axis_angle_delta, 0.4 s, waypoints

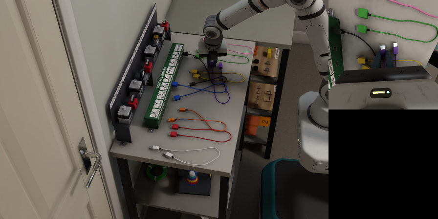R 528 -179 29, 3 -17 -98, -99 -15 0, 13. Base. Camera 438 1260 1314, 14 -66 -73, -99 -15 -6

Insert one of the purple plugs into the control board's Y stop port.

position: 1.6 3.3 5.4; rotation: -0.08 -0.03 1.00 21.1; gripper: 0.0
